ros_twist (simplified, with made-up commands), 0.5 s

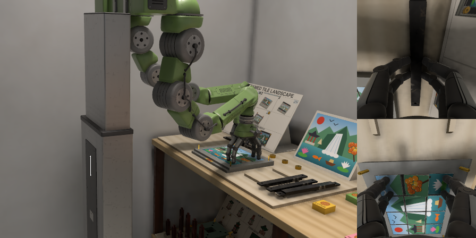R 449 -90 46, 0 0 -100, -100 0 0, 110, tips 18 -63 147, 18 63 147, -18 63 147, -18 -62 147. L 621 162 27, 0 0 -100, 100 2 0, 21, tips 18 18 146, 18 -19 146, -18 -19 146, -18 18 146. Base. Camera -560 -1414 581, 45 86 -22, 89 -46 3

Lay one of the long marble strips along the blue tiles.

right_twist: {linear: {x: 0.035, y: 0.000, z: -0.001}, angular: {x: -0.01, y: -0.01, z: 0.00}}
right_gripper: {position: 0.111}
right_thumb: {thumb_x: 0.000, thumb_y: 0.000, thumb_z: 0.000}
right_index: {index_x: 0.000, index_y: 0.000, index_z: 0.000}
right_middle: {middle_x: 0.000, middle_y: 0.000, middle_z: 0.000}
right_ring: {ring_x: 0.000, ring_y: 0.000, ring_z: 0.000}
left_twist: {linear: {x: 0.000, y: 0.000, z: 0.000}, angular: {x: 0.00, y: 0.00, z: 0.00}}
left_gripper: {position: 0.006}
left_thumb: {thumb_x: 0.000, thumb_y: 0.000, thumb_z: 0.000}
left_index: {index_x: 0.000, index_y: 0.000, index_z: 0.000}
left_middle: {middle_x: 0.000, middle_y: 0.000, middle_z: 0.000}
left_ring: {ring_x: 0.000, ring_y: 0.000, ring_z: 0.000}
cmd_vel: {linear: {x: 0.000, y: 0.000}, angular: {z: 0.000}}
